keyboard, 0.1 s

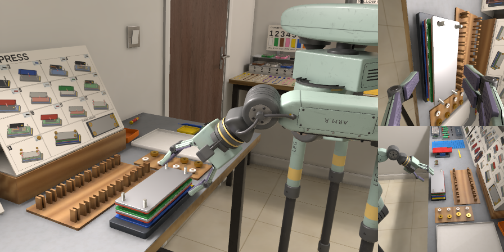R -5 350 734, -60 73 31, -66 -68 33, 78. Base. Camera 1306, 1 31 95, 100 -3 0

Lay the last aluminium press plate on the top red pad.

> a7 w4 k3 l5 z22
